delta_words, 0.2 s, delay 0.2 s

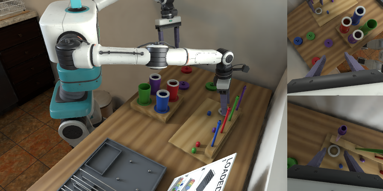R 393 675 774, 24 97 -11, -41 0 -91, 76. L 145 529 1069, 12 97 -23, -89 0 -45, 80. Base. Camera 1578, 0 62 79, 100 -1 0

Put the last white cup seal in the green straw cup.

R right 1 down 7 away 2 L right 0 B500500500
